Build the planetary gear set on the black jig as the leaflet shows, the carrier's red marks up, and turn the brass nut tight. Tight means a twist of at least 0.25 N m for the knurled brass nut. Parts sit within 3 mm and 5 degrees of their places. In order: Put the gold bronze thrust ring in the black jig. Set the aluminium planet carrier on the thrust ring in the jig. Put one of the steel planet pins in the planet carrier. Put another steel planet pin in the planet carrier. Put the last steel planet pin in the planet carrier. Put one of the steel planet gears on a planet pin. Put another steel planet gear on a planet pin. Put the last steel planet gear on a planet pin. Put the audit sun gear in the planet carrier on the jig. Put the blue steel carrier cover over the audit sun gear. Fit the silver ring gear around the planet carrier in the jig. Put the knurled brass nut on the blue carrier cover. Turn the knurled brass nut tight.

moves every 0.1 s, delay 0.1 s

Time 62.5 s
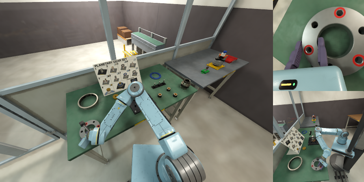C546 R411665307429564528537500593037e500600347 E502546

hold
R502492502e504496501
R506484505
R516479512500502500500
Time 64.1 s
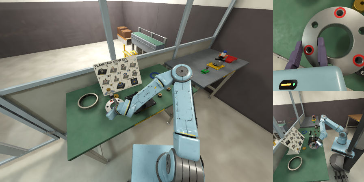C546 R454638340434564540552501585036e560571348 E502546

R539479530501505500500e547484476
R540482530501505499500e544486474
R541485531501504499500e541489474
R542489532500505500500
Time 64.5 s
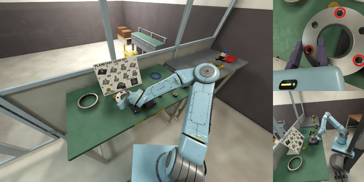C546 R474628355438564545559500581036e582565338 E502546

R541492531500505500500
R538496528501504500500
R533498524501504500500e523503485
R525500518501504500500
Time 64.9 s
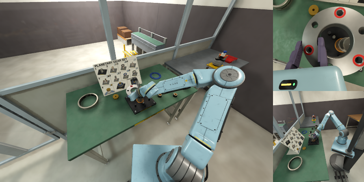C546 R490625367441564549564500577036e597563327 E502546

R516500512
R508499506
hold
hold
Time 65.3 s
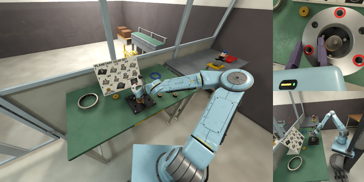C546 R500625374442564551567500575036e602564324 E502546

hold
hold
R500499499
R499499499
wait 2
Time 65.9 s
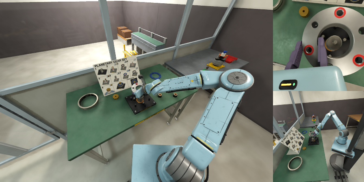C546 R499625374443564551567500575036e602564324 E502546

hold
R500508500501500499500
R500518500
R501528500
R502533499e507539519
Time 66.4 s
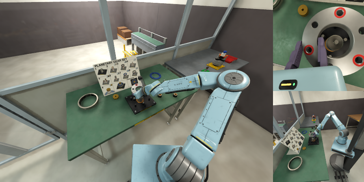C546 R499629374443564552567499575036e602568327 E502546

R501534500e507541518
R501532500e504538515
R501528499
R500524499
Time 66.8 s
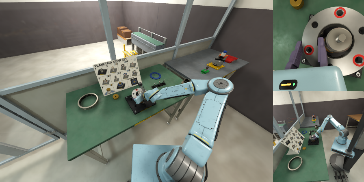C546 R500644374443564552567499574036e605585335 E502546

R500518500
R501511500
hold
R501502499501500499500
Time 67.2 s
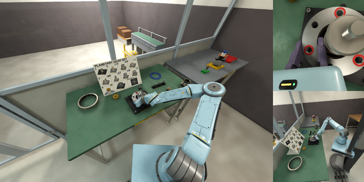C546 R500652374443564552567500574037e606594338 E502546

hold
hold
R500499500500500500500
hold
hold
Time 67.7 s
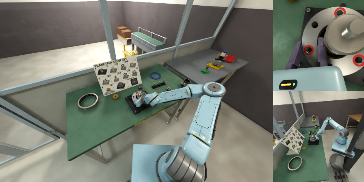C546 R500652374443564551567501574036e606594337 E502546

hold
R500500500501500500510
R500500500501500500507
hold
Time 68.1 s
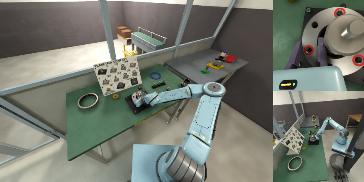C546 R500652374443564552567500574040e606594338 E502546

R500498499500500499500
R500495498501500498500
R500492498502500498500
R500491498
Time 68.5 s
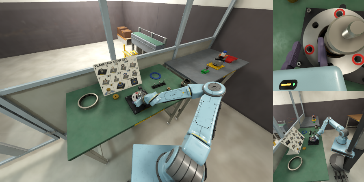C546 R500651374443564552567499574044e605592337 E502546

R500493499504500496500
R500497499508500493500
R500499499510500491500
R500500500510500491500
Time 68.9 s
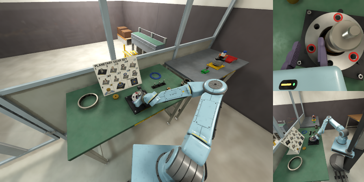C546 R500648373447563557567489574044e603588337 E502546

R499500500507500494500
hold
hold
R501500500500500499488
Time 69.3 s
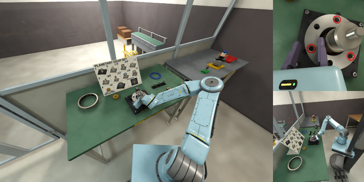C546 R499648373453562563565476572044e599586339 E502546

hold
hold
hold
hold
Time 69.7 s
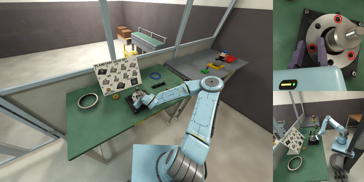C546 R499648373453562563565476572032e599585339 E502546

hold
hold
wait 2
R501501501
hold
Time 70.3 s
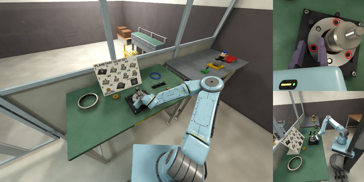C546 R500648373453562563565476572032e599585339 E502546

R500500500
hold
hold
R500496498499500502500
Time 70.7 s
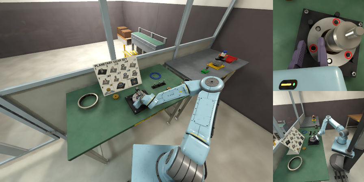C546 R500648373453562563565476572032e599585339 E502546

R499491496497500503500e505496495
R500481490496500503500e505483489
R503471484497501503497e505470482
R510463484498503502500e508462473
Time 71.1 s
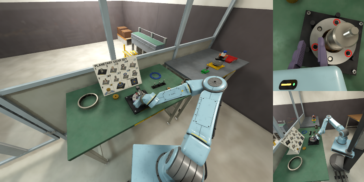C546 R499644371451563561566481573032e600582336 E502546

R517461489499505502500
R526470505499508503500
R534485524499512504500
R538496537499514504500e521507486
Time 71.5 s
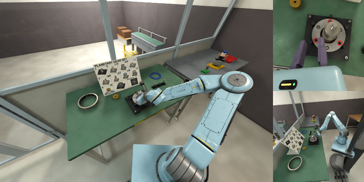C546 R507629368454562563572485568029e606567324 E502546

R538499538500514504500e519513491
R538500538500514504500e516512493
R537500538500514504497e513511495
R537500539501514504500e511512497
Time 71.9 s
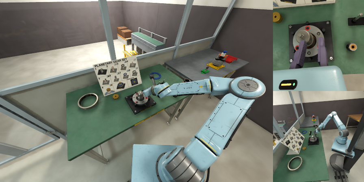C546 R523628384464560571585490552029e613570318 E502546

R538501538501514504500e509513498
R536504539501514504500e507516503
R533509540501513504500e505520508
R527517539501511503500e503526514
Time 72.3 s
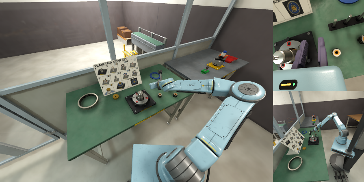C546 R540628401476558578595496532026e618576318 E502546

R521524538501509502500e500531518
R513528534501506502500e498533519
R507529528501504501500e497533518
R503524519
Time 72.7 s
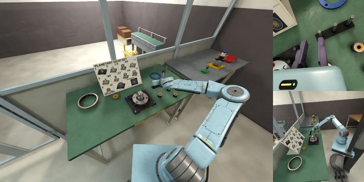C546 R550638417484556581598500519026e618589324 E502546

R500518512
R499510507
R499504503
hold
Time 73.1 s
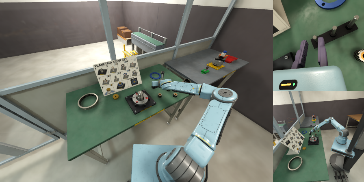C546 R550646424486556582599500517026e617597329 E502546

hold
R497504505
R495508510500500501497
R495513511
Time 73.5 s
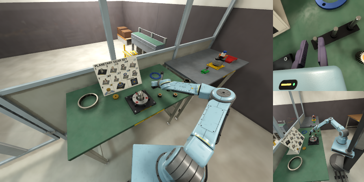C546 R549647425486556582598500517026e616598330 E502546

R497515508
R498515505
R499513502500500500495
R498508500
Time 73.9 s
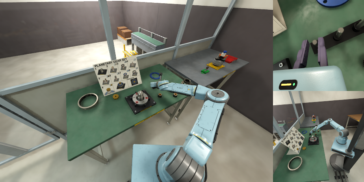C546 R548654428485556582598500517021e614603333 E502546

R497503499
hold
R499499500
R500500500500500500483
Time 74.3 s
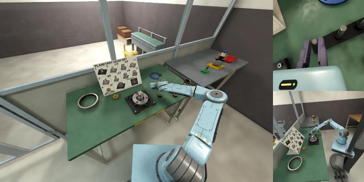C546 R548655428485556582598500517018e614605334 E502546

R500500500
hold
hold
hold
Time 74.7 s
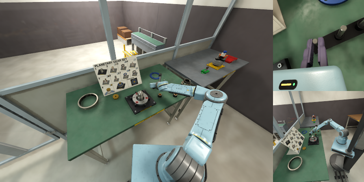C546 R547655428485556582598500517011e614605334 E502546

hold
R500491500e500495499
R499483500e499487498
R496479497500497500500e500482496
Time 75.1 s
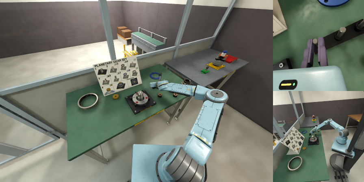C546 R547653428485556582599500517011e614604334 E502546

R491478495500492500500e500480495
R486482491500487500500e501482494
R482486489500484500500e501482493
R481489488500483500500e499481494
